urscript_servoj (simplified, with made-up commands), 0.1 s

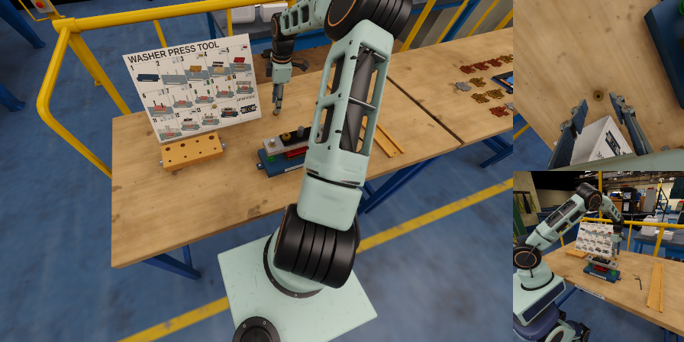R joints 38 50 32 76 -28 60 103, 596 -196 61, 1 0 -100, -97 26 -1, 52. Torso joints 383. Base. Camera -15 111 625, 50 -18 -85, -34 -94 0
servoj([0.6632, 0.8802, 0.5527, 1.3318, -0.4805, 1.0540, 1.7929])
rq_move(159)
set_torso([0.383])
set_base([0.000, 0.000, 0.0000])

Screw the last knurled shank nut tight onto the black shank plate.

servoj([0.6610, 0.8873, 0.5484, 1.3336, -0.4824, 1.0447, 1.7940])
set_base([0.000, 0.000, 0.0001])
